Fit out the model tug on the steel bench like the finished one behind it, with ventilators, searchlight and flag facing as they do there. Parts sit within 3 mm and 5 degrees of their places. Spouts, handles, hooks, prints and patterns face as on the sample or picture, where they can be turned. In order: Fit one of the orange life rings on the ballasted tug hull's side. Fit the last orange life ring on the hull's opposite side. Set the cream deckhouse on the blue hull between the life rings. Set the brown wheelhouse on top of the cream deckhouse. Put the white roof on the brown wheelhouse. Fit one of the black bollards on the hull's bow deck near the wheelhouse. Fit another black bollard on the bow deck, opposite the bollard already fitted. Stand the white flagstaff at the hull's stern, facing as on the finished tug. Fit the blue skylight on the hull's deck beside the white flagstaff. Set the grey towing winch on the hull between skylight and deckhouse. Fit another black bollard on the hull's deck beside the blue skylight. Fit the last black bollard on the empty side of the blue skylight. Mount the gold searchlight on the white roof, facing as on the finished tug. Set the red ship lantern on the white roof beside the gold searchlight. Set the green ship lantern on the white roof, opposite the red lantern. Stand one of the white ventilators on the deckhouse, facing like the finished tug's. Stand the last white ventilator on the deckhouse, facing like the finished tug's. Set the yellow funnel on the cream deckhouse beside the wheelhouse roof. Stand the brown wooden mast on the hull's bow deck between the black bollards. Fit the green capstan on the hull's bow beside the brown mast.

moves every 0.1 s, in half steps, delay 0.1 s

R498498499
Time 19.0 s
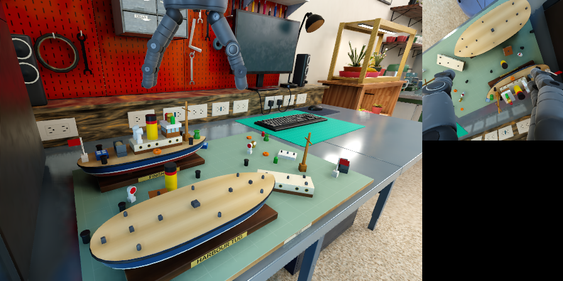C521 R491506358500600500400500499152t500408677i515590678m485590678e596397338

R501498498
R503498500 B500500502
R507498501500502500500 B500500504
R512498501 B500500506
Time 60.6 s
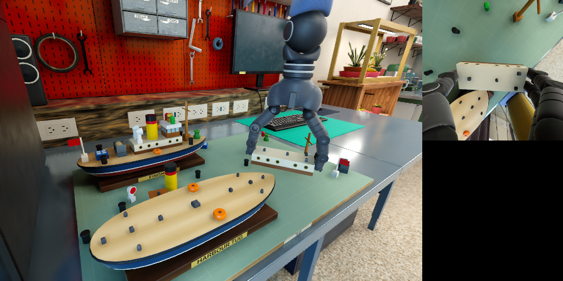C521 R543548365500600501590500456134t500420677i515576678m485576678e645426365

R452470460500578500500e456486511
R454480461500582500500e455494513
R452486460500584500500e453498514
R451490459500586500500e452502516
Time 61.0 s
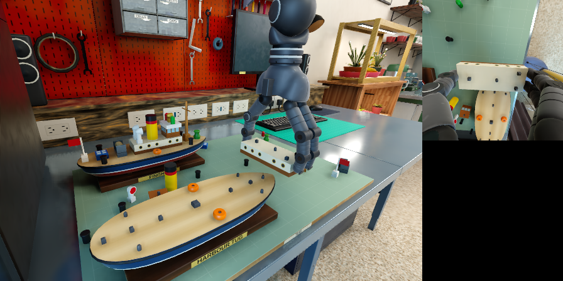C521 R533542358501600501552500414134t500420677i515576678m485576678e635422367

R452494457500586500500e450504515
R452498457500584500500e449504513
R452500457500584500500e449506513
R451498459500586500500e449508513
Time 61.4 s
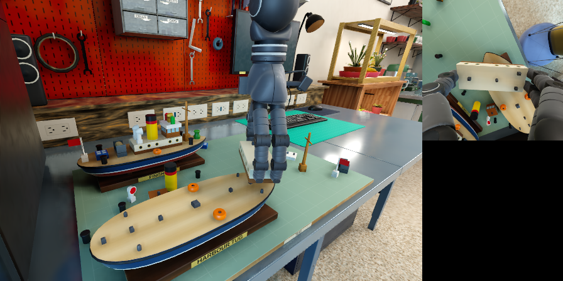C521 R524542350502600500493500400134t500420677i515576678m485576678e623421370

R451500459499584502500e451508510
R448502456499582502500e444488504
R443500453500576500500e432474500
R444498451500562500500e432484500
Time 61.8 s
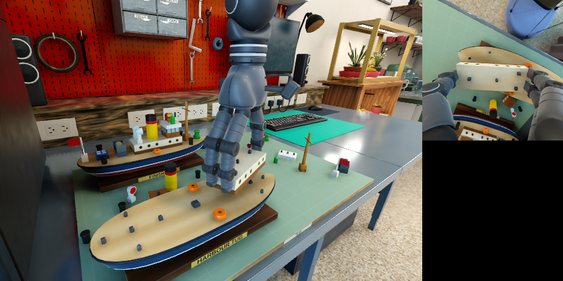C521 R513543342502600499438500422134t500420677i515576678m485576678e610421372

R447502454500546500500e441502504
R458506462499528502500e458510505
R468508473499514502500
R481508482
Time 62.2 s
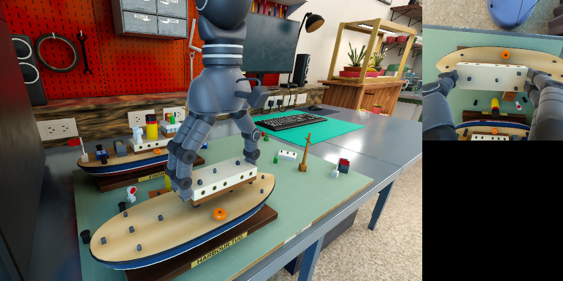C521 R503544333502600498418500443134t500420677i515576678m485576678e595418372

R489508489
R495508493
hold
hold
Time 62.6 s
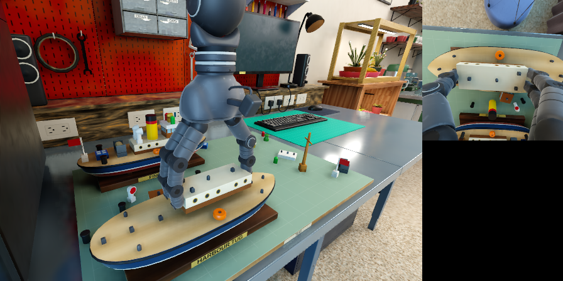C521 R501546332501600498417500444134t500420677i515576678m485576678e591420373

R498496496
hold
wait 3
R500498497
R498500499
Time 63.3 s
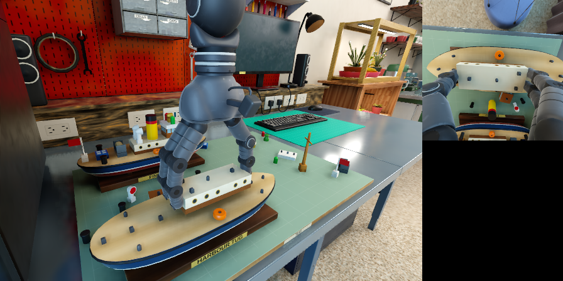C521 R501546331501600498417500444134t500420677i515576678m485576678e591420373

R497502498
R498502496
R498502496
R500502497
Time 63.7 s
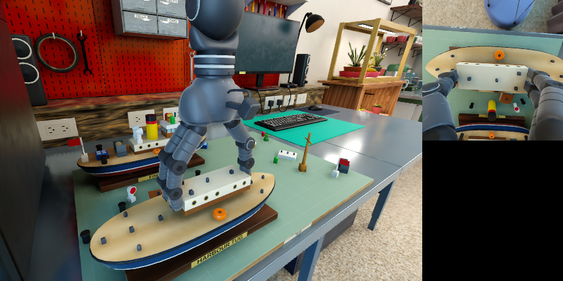C521 R501547331501600498417500444134t500420677i515576678m485576678e591421373

R500504497
R500506497
R500508497
R500508497
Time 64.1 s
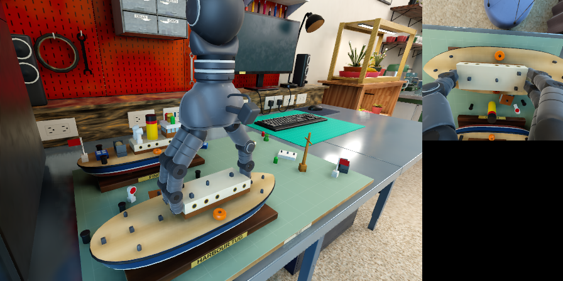C521 R501549331501600498417500444134t500419677i515576678m485576678e591422373

R500510497
R498510499
R500508497
R500506497
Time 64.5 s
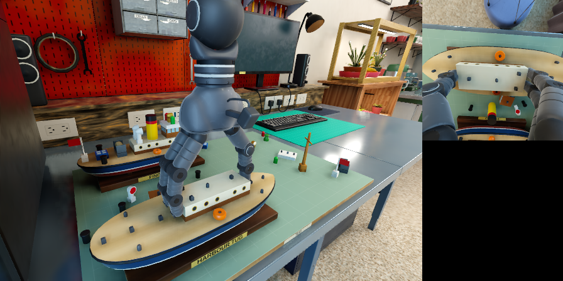C521 R501550332501600498417500444134t500419677i515576678m485576678e590423374

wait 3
R500500497t500511503i500492502m500491502
R500498497t500501500i500500501m500500501
R500496497t500499500i500501500m500501500
R500494497t500497500i500502500m500502500
R498490496t500496500i500503500m500503500
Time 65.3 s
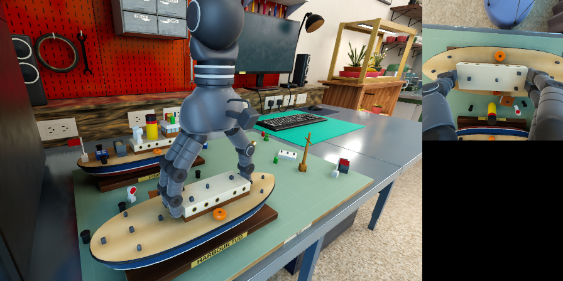C521 R501550332501600498417500444137t500418677i515578678m485578678e590424374

R498484496t500497501i500508500m500508500
R500472497t500496500
R500464497t500498500e511476493
R500464497
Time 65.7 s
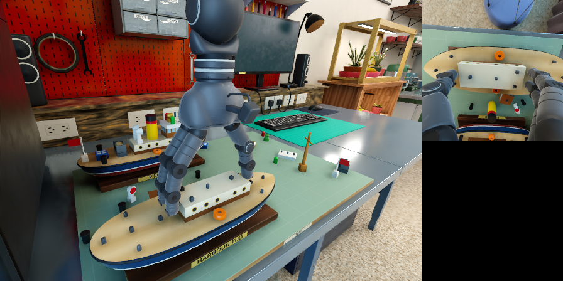C521 R501548331501600498417500444149t500413677i515585678m485585678e591422373

R500470497
R498478499
R498484499
hold
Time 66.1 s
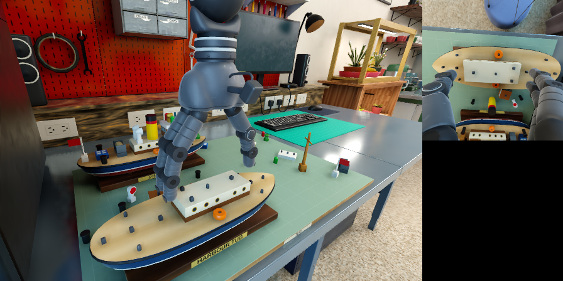C521 R501542331501600498417500444152t500412677i515586678m485586678e592417372

hold
hold
R497490498t500509500i500492500m500491500
R494482498t500512500i500488500m500488500
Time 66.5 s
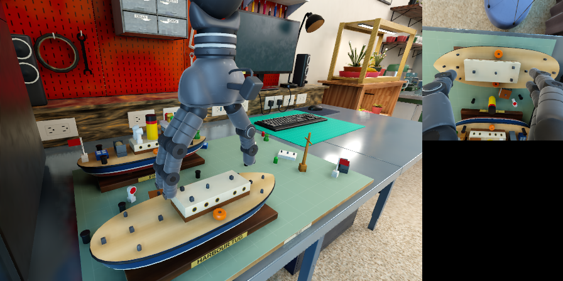C521 R501541332501600498417500444151t500412677i515586678m485586678e593417372

R483478505500492500500t500511500i500489500m500488500
R474480510500480500500t500507500i500489500m500489500
R468484515501458498500t500505500i500489500m500488500e477486494
R464490517501440498500t500505500i500489500m500488500e469484494
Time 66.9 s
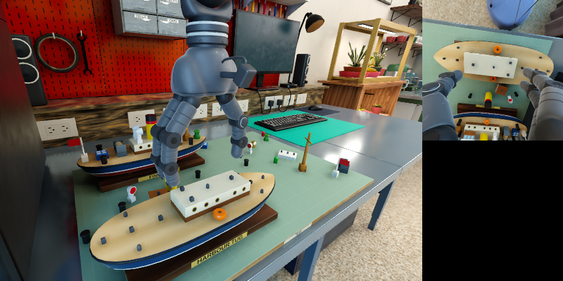C521 R497537333501600498423500436122t500426677i515571678m485570678e591415371

R464494517500424500500t500506500i500489500m500488500e472486493
R468498515500412500500t500508500i500489500m500488500e477488494
R472500513500408500500t500508500i500489500m500488500e477488494
R472498513499406502500t500509500i500489500m500488500e478488493
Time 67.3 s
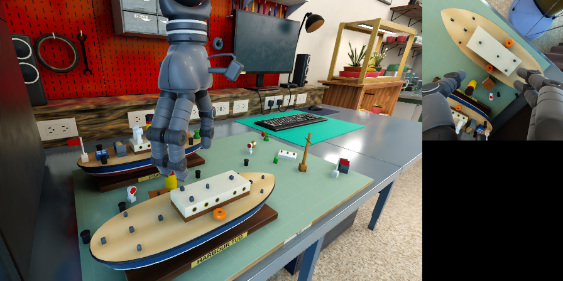C521 R491537337502600499462500408104t500432677i515559678m485558678e584411369

R470498512499406502500t500509500i500488500m500488500e479486494
R472500513500406503500t500509500i500488500m500488500e478490493
R471502511502406501500t500509500i500488500m500490500e478486493
R473504512500406500500t500509500i500495500m500495500e476486492
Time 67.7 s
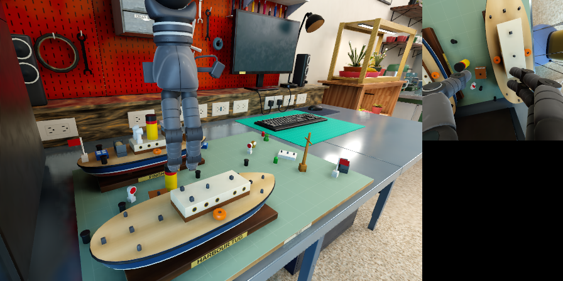C521 R484537341502600499536499407076t500444677i515544678m485542678e579408368

R473506512500406500500t500511500i500495500m500496500e473490492
R474508510500406500500t500511500i500497500m500498500e475492493
R474514510500406500500t500502500i500499500m500499500e475492493
R475516509499408502500t500505499i500494499m500495499e473494492
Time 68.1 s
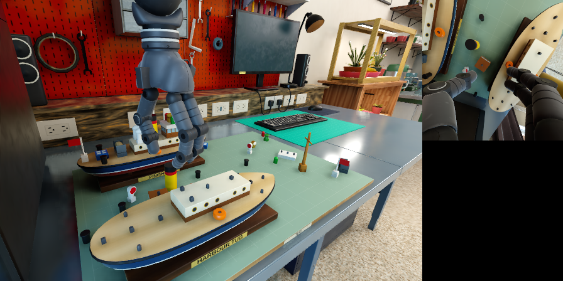C521 R480539344502600500582498443060t500455677i515538678m485537678e573405365

R477520510500408500500t500504500i500499500m500499500e471496492
R478524508500410500500t500505499i500497499m500497499e468500493
R479532507500420500500t500511498i500494499m500494499e468506495
R483538505500438500500t500502500i500501500m500502500e470514499
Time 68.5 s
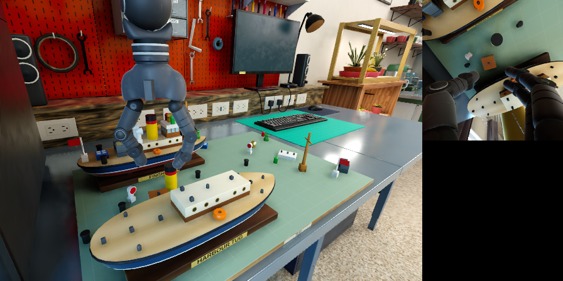C521 R474544347502600500599498513052t500460677i515535678m485534678e566403363

R488548503500460500500e473526505
R490550503500480500500
R494542501
R498530499
